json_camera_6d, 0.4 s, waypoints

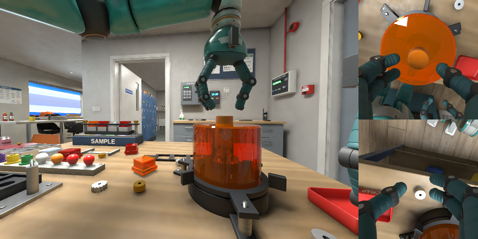R 185 70 83, 2 100 2, -99 2 -15, 31, tips 0 -25 146, 12 23 146, -12 23 146. L 99 -36 261, 0 100 2, 100 0 7, 50, tips 0 34 146, 12 -33 146, -12 -33 147. Base. Camera 162, 0 -100 -3
{"right": {"position": [0.185, 0.070, 0.083], "rotation": [0.149, 0.022, -0.989, -0.989, 0.021, -0.148], "gripper": 0.031, "thumb": [0.000, -0.025, 0.146], "index": [0.012, 0.023, 0.146], "middle": [-0.012, 0.023, 0.146]}, "left": {"position": [0.099, -0.036, 0.261], "rotation": [-0.066, -0.023, 0.998, 0.998, -0.004, 0.066], "gripper": 0.050, "thumb": [0.000, 0.034, 0.146], "index": [0.012, -0.033, 0.146], "middle": [-0.012, -0.033, 0.147]}, "base": [0.000, 0.000, 0.000]}

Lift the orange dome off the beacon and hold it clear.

{"right": {"position": [0.185, 0.070, 0.083], "rotation": [0.149, 0.022, -0.989, -0.989, 0.021, -0.148], "gripper": 0.031, "thumb": [0.000, -0.025, 0.146], "index": [0.012, 0.023, 0.146], "middle": [-0.012, 0.023, 0.146]}, "left": {"position": [0.102, -0.015, 0.264], "rotation": [-0.064, -0.022, 0.998, 0.998, -0.003, 0.064], "gripper": 0.037, "thumb": [0.000, 0.027, 0.146], "index": [0.012, -0.026, 0.146], "middle": [-0.012, -0.026, 0.147]}, "base": [0.000, 0.000, 0.000]}
